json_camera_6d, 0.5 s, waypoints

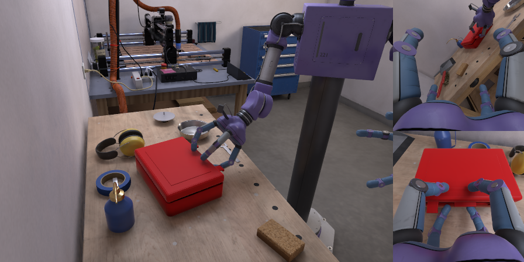R 28 89 983, -72 69 -9, -1 13 99, 70, tips 0 -44 178, 45 0 179, 1 45 179, -45 0 178. L 511 59 780, -100 4 5, 2 -47 88, 195, tips 0 110 179, 110 0 179, 0 -110 179, -110 0 179. Camera 624, 1 -88 -47
{"right": {"position": [0.028, 0.089, 0.983], "rotation": [-0.693, -0.715, 0.086, -0.009, 0.128, 0.992], "gripper": 0.070, "thumb": [0.000, -0.044, 0.178], "index": [0.045, 0.000, 0.179], "middle": [0.001, 0.045, 0.179], "ring": [-0.045, 0.000, 0.178]}, "left": {"position": [0.511, 0.059, 0.780], "rotation": [-0.060, -0.882, -0.468, 0.023, -0.470, 0.882], "gripper": 0.195, "thumb": [0.000, 0.110, 0.179], "index": [0.110, 0.000, 0.179], "middle": [0.000, -0.110, 0.179], "ring": [-0.110, 0.000, 0.179]}}

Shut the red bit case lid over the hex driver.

{"right": {"position": [0.028, 0.094, 0.986], "rotation": [-0.689, -0.720, 0.086, -0.013, 0.132, 0.991], "gripper": 0.068, "thumb": [0.000, -0.044, 0.178], "index": [0.045, 0.000, 0.178], "middle": [0.001, 0.043, 0.179], "ring": [-0.045, 0.000, 0.178]}, "left": {"position": [0.510, 0.059, 0.780], "rotation": [-0.061, -0.882, -0.468, 0.024, -0.470, 0.883], "gripper": 0.195, "thumb": [0.000, 0.110, 0.179], "index": [0.110, 0.000, 0.179], "middle": [0.000, -0.110, 0.179], "ring": [-0.110, 0.000, 0.179]}}
